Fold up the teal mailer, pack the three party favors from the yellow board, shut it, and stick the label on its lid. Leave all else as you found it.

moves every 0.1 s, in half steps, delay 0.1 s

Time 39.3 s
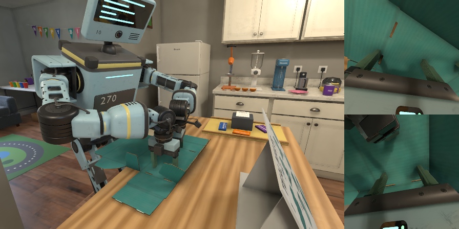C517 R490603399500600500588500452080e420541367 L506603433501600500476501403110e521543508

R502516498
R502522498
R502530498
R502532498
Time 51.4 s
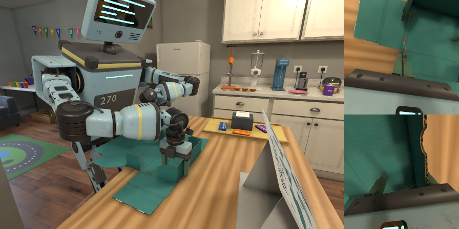C517 R500604397498600501588502452080e428541372 L491592456537591480452500412002e527538518

L530496484516498530500
L532500482516498530500
L534502480516498532500
L534508480516496530500
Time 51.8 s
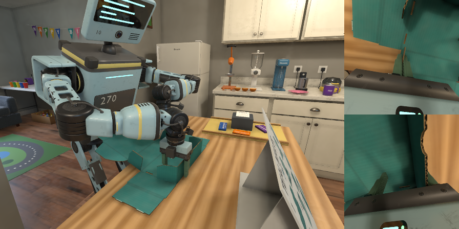C517 R500604397499600501588501452079e428541373 L496591454512599494451501413002e528536523

L534514478514496528500
L534520478514496528500e496508488
L534526478514496528500
L532532480514496528500
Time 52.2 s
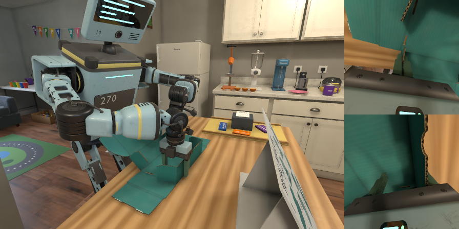C517 R500604397499600500588501452079e428541373 L501591451487599508451500413003e528537521

L526538484516498528500
L522542486516498528500
L516546488514498526500
L508550494508498516500
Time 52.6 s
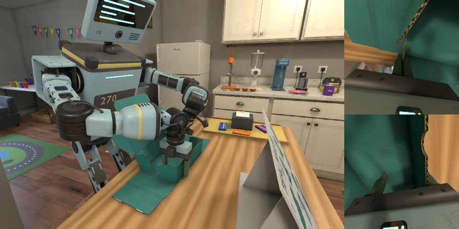C517 R500604397499600501588501452079e428541372 L506594448463591521452500413003e525540515

R500516500 L498552498502498504500
R512482494 L492546500
R524442488e510464498
R522404488 L492528504
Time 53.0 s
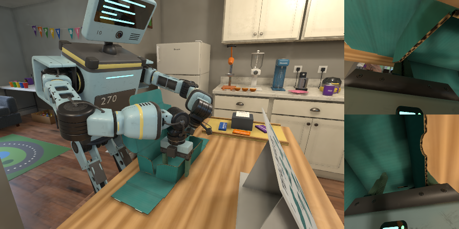C517 R501602397498600501588502452080e429541373 L507598447457587524452500412002e523543511

R508396492498502498500
R490406482500520498500
R476418468500542500460
R458452446500556500460
